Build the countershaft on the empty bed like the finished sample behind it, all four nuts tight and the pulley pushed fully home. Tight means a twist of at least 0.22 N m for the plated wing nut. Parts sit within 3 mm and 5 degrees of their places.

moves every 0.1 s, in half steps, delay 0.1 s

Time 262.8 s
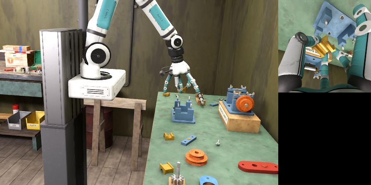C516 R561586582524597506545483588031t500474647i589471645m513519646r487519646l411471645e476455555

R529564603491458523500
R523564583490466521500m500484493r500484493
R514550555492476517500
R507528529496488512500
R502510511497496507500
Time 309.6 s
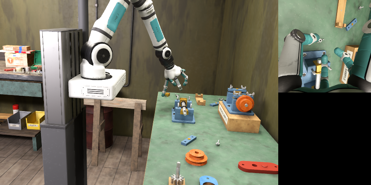C516 R564594634546581535566495425050t500467646i613463629m520527646r480527646l389464631e486462573

R485500579481436467500
R483498595471428464500
R482498593468428466500
R484496585468434473500
R486496574470442479500
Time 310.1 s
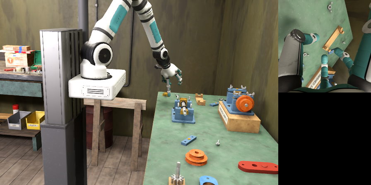C516 R560595656544578545590460480050t500467646i613463629m520527646r480527646l389464631e487466582

R487498568470448484500
R487500561472452490500
R487504556472454494500
R487506556471454495500
R490516561466448499500
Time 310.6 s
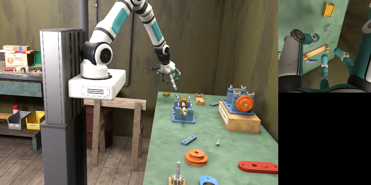C516 R557596674532586540581453535050t500467646i613463629m520527646r480527646l389464631e489471590

R490532569458442506500
R491540566458444508500
R492538553463454512500
R495534539468466514500
R496530531471472514500
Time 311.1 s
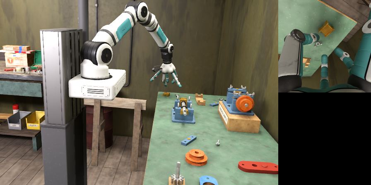C516 R554606691511598517554480582050t500467646i613463629m520527646r480527646l389464631e495490607

R495522522475480514500
R496512512482488512500
hold
R499498498498500501500
hold
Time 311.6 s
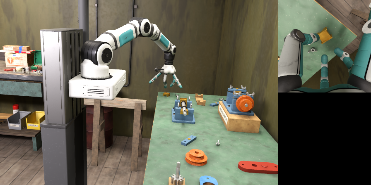C516 R554611695500600500543500590050t500467646i613463629m520527646r480527646l389464631e500510616

hold
R496504498
R496512498499500498500
R498526497
R498540497
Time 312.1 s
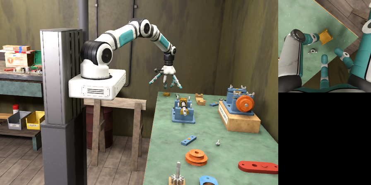C516 R554613695500600500543500590050t500467646i613463629m520527646r480527646l389464631e500511616

R498548497
R497546499
R497530499
R499514498
R498504497
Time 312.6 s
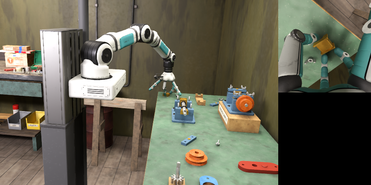C516 R554624695500600499543500590050t500467646i613463629m520527646r480527646l389464631e501518618

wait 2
Rt500501500m499500500r501499500l498499498
Rt500504500m497497500r503496500
Rt500504500
Rt500504500m498497500r503496500
Rt500504500m498497500r503496500
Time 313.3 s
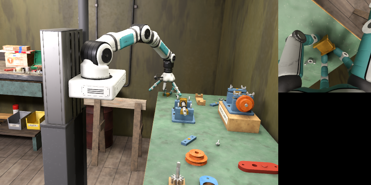C516 R554625695500600500543500590044t500470646i613463629m518525646r482524647l389464631e501518618

Rt500504500m498497500r503496500
Rt500504500m498497500r501500500
Rt500499500m498496500
Rt500504498m499498499r502496498
Rt500511495i496501504m495493496r506490495l501500501
Rt500519491i494502505m492488493r510486493l504501504
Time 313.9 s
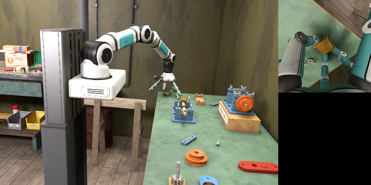C516 R554625695500600500543500590037t500473647i613463629m515522647r485522647l389464631e501518618

Rt500520490i494502505m491487492r510485492l507502506
Ri494502505l507503506
Ri494502505m494487493r507485492l506502505
Ri494502505m495487494r506485493l505502504
Ri494502504
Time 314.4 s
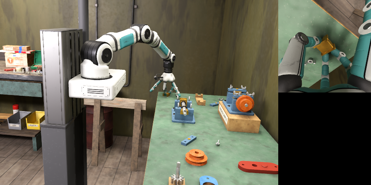C516 R554625695500600500543500590032t500476646i605466636m513521645r488521646l396466637e501518618

Ri495502503r505484493l503501502
hold
R496492498i495502503m496486494
R498484497502500499500i494502503r505484492l502501501
R499466491508500495500
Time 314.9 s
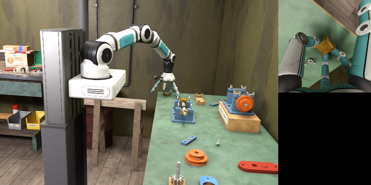C516 R554624695500600500543500590032t500475646i597469641m513520645r488520646l401468640e501518618

R500446481515500490500i496501502m497486494l503501502
R499432465517498486500i496501502l504501502
R499430451521496484500
R501430442521496481500r504484493
R502430427520496480500m497486494l502501501
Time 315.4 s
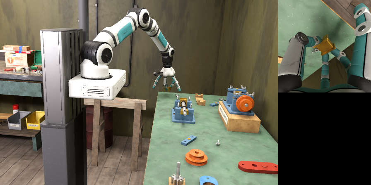C516 R554611688510599514541483590032t500475646i590471645m513520645r488520646l406469643e497494609

R504430411519494478500r503483493l503501501
R507434393518492476500
R507444379515492476500m498486494r503483492l503501501
R507462371508494476500
R508480370501494480500
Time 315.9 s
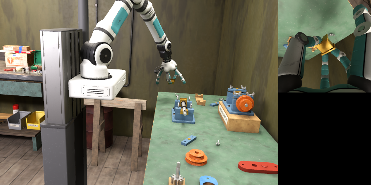C516 R557593663530590533529459586032t500475646i589471645m513520645r487520646l410471644e487468586

R510492372495494484500
R510498369490494488500
R512500368485494491500
R513498367481496496500t500520489m499486494r502483493
R515496369476496504500
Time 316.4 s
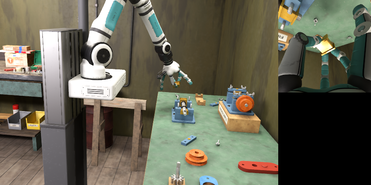C516 R560590627541586530517460590032t500475647i589471645m513520645r487520646l410471645e481459569

R515496369473494510500
R516504370472494519500
R518512374471494529500
R516526389474492536500r501483493
R513540410477494539500
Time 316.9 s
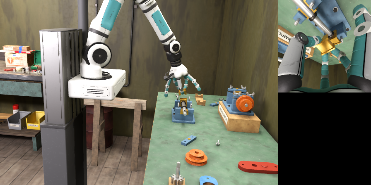C516 R563592592528595511515485598032t500475647i589471645m514519645r487520646l410471645e482457559

R508540440484496534500
R505526468490498525500m500486495r501483493
R500512486494500513500
hold
hold
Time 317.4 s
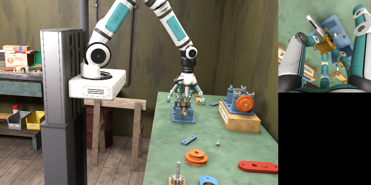C516 R565600577501600500513500599032t500474647i589471645m514519645r487519646l410471645e496463559

hold
hold
hold
R497500499m501486495r500483493
R497504499498498501500
R497514499
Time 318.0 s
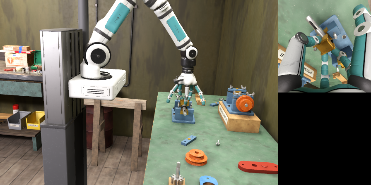C516 R565601577501600499513501599032t500474647i589471645m514519645r487519646l410471645e496464559

R498520501
R499524498
R498524497
R496516498
R497506499t500521488m502486495r499483493
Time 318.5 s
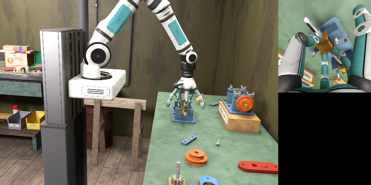C516 R565607577501600498512502599032t500474647i589471645m514519645r487519646l410471645e500466560

R499504498499500498500
hold
hold
R498502497
hold
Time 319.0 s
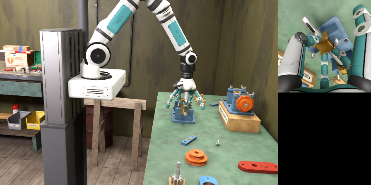C516 R565607577501600498512501599032t500473647i589471645m515518645r487518645l410471645e501467561

hold
Rm501488496r498484494
hold
R498502497500500500500
hold
hold
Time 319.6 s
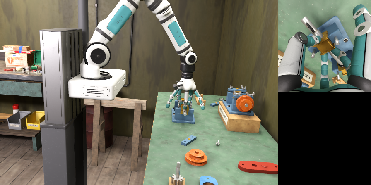C516 R565607577501600499512501599032t500473647i589471645m515518645r487518645l410471645e501467560

hold
R499498498500500500500
hold
hold
Rt500523487r497484494
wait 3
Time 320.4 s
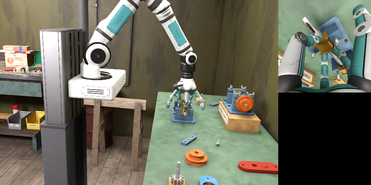C516 R565607577501600499512501599032t500474647i589471645m515518645r486519646l410471645e501467560

hold
Rt500521489m498492497r500487495
Rt500510496m500495499r500494499
R496502498t500499500m501500500r500499500
Rm501500500r499500500
Rm501501500r499501500
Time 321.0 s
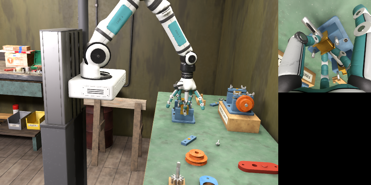C516 R565607577501600499512501599034t500471647i589471645m515519645r486519646l410471645e501466560

Rt500500499m501501500
Rt500499499m502502500r498502499
Rt500496499m503504500r497503499
Rt500496500m503503500
Rm502502500
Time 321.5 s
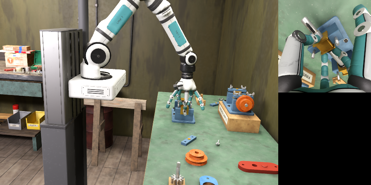C516 R565608577501600499512501599040t500470646i589471645m517522645r484522645l410471645e501467560

R499500498t500497501m501500500
Rm500499500
Rm499499500
R498500497500500500500
Rt500498501
R497496499
R497490499t500497501i512496494m500503501r499502501l487496493
R498474497501502497500t500503500i524492484m499501501r500500501l477492484
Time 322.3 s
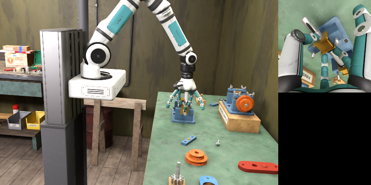C516 R565607577501600498512501599044t500467647i590471645m518522645r483523645l410471645e501467561

R496456493503504493500t500504499i520494486m499500500r500499500l480493486
R495450482506514487500t500501500i512496490m500501501r499501501l488496490
R495458467506530480500t500502500m500500501r500500501
R495474448509552477500t500506498i501499499m497497499r503497499l500501500
R492488429515570479500t500500501i501500499m499500500r501500500l499500499
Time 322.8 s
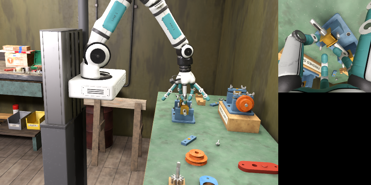C516 R564597572513599501529495596043t500470646i612464630m517524647r482524647l388463629e491460557

R492496414515582483500t500499501
R493498409517590489500t500498501i501500499m501501501r499501501
R492498407519592492500
R494498406517590496500i502499498
R494504406517590501500
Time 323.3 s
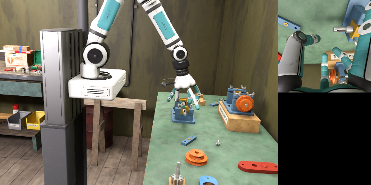C516 R563596548526597500588476542042t500471647i611464631m517524647r483524647l387464629e483456548

R494512406518592505500
R494528406515590509500
R496546410514586515500
R497554423513574520500
R497554440510558522500
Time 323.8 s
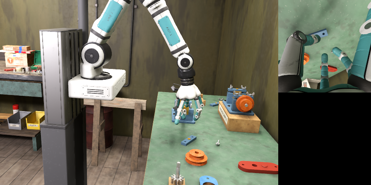C516 R562604523515599497590485458042t500471647i613463629m517524647r483524647l387464629e491460540

R496540462508538519500
R498522482504520514500
R498506494501508509500
R499500498
hold
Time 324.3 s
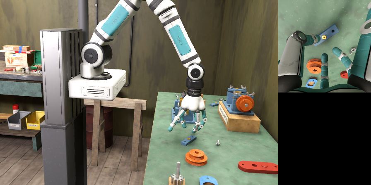C516 R561612516500600500577500436042t500471647i613463629m517524647r483524647l387464629e502468533

hold
hold
R497504499502500499500
R496512498
R496528498
R497540499
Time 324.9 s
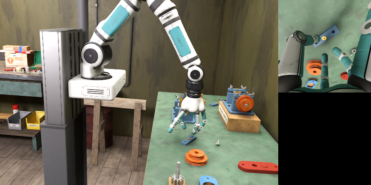C516 R561615516500600500577500436042t500471647i613463629m517524647r483524647l387464629e503469532

R499548498
R499546498
R497530499
R497514499500500500500
R497506499
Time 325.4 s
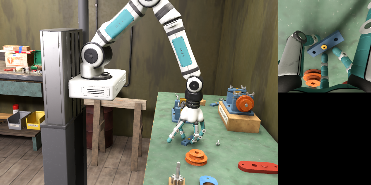C516 R561626516500600500577500436042t500471647i613463629m517524647r483524647l387464629e511475530

hold
hold
Rt500502500m499498500r501498500
Rt500505500m497495500r503495500
Rt500505500m497495500
Rt500505500m496495500r504495500
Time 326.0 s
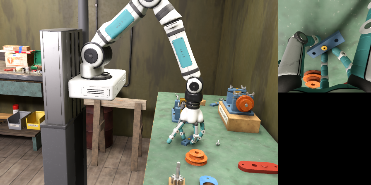C516 R561626516500600500577500436036t500474647i613463629m515521647r484521647l387464629e511476530

Rt500505500m496495500r504495500
Rt500505500m496495499r504495499
Rt500505500m499499499r501498499
Rt500504497i499500501m497496497r502496497l501500501
Rt500508495i497501503m495492496r505493496l503501503
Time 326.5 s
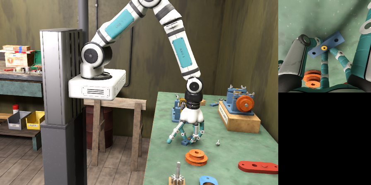C516 R561626516500600500577500436026t500479648i613463629m512518647r488518647l387464629e511476530

Rt500512493i493502506m493489494r507489494l506502505
Ri492503507m495490495r506491495l506502505
Rr504491496l506502505
Ri494502505l506502505
Ri494502505r503491496l506502504
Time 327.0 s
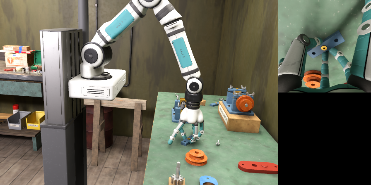C516 R561626516500600500577500436023t500479646i605466636m510516646r490516646l394466635e511476530

Rl506502504
Rm497490496l506502504
R499494498l507502504
R497488499m497490495r502491495l507502504
R498472501498502494500m497490495r502491496l507502504
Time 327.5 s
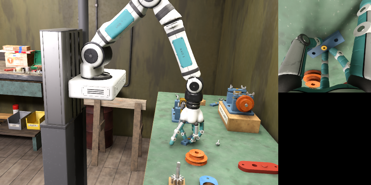C516 R561626516500600500577500436023t500479646i600468640m510516647r490516646l404469641e511475530

R497456507498504487500
R497434521495508474500m498490495l504501502
R496420538494518466500
R497414564502530463500
R500416584510538467500
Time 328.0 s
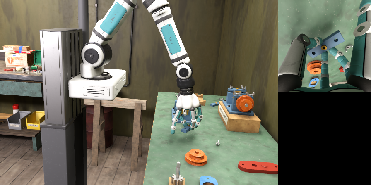C516 R561610522521598496567482428023t500479647i600468640m510515646r490516646l410471645e497464536

R501428597518544476500
R503442608526546485500m499490495r501491496
R507462613530548495500
R505480614529550505500
R504490605526546514500
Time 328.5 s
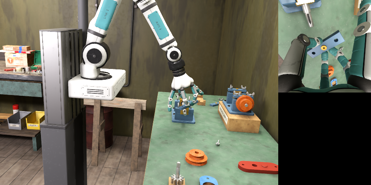C516 R563594551535593501527491404023t500479647i600468640m511515646r489515646l411471645e479455547

R505496595521542522500
R506504579512536530500
R507512565505530537500t500513493m500490496r500491496
R504514543500520536500
R501514521497510528500
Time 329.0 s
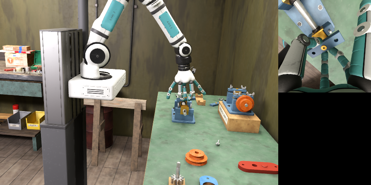C516 R564596574511599503492504400023t500479647i599468640m511515646r489515646l411471645e487459555

R499508506499504517500
hold
R498498497
Rm500490496r499491497
hold
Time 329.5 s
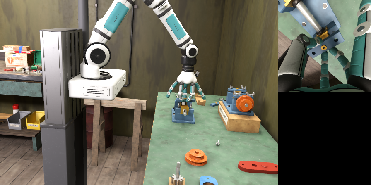C516 R564598576501600502489502401023t500478647i599468640m511515646r489515646l411471645e494462557

hold
R499500498500500500500
R499504498
R499510498
R499518498501500502500
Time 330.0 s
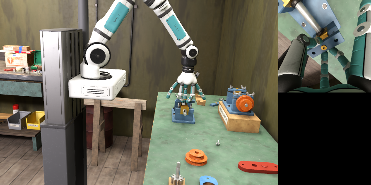C516 R564599576500600502489502401023t500478647i599468640m511515646r489515646l411471645e495463558

R498522497t500514492m501490497r498491497
R498522497500500500500
R499522498
R497508499
R497500499
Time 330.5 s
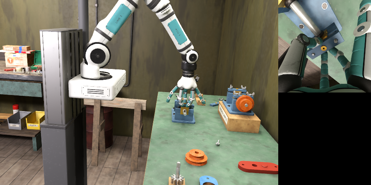C516 R564604576500600502488502401023t500479646i599468640m511515646r488515646l411471645e499465558

hold
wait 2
R498500501
R499500503
hold
R497500499
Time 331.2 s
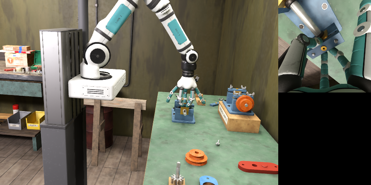C516 R565604576500600502489502401023t500479646i599468640m511516647r488516646l411471645e499465559

R498500497
R498500494m502489497
R497500492
R497500495
R497500499
hold
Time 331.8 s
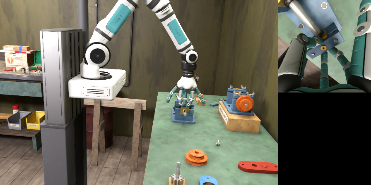C516 R564605575500600502489502401023t500478646i599468640m511514646r488515646l411471645e499465558

R498500501
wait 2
R499498498
R499494498
R499490498
R499488498
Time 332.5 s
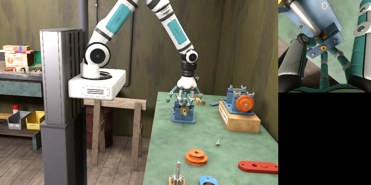C516 R564604576500600502489502401023t500478646i599468640m511515647r488515646l411471645e499465558

hold
hold
hold
R497500499499500498500
R497502499498500497500
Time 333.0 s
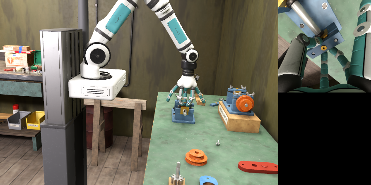C516 R564603576500600502488502401023t500478646i599468640m511515647r488515646l411471645e498465558

R496504498
R496504498496500498500
hold
hold
hold
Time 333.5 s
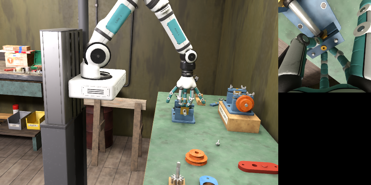C516 R564604576502600499488500401023t500478646i599468640m511515647r488515646l411471645e498465559

R498500497
hold
R497498495
hold
R499498498
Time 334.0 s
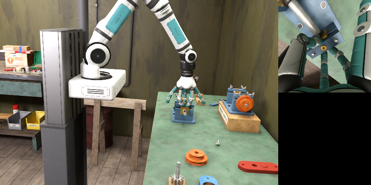C516 R564605575502600499489500401023t500478646i599468640m512515647r488515646l411471645e498465559

R498498501
R499498503t500515492m502489495r500492497
R498498504
R498498501
hold
R499498498
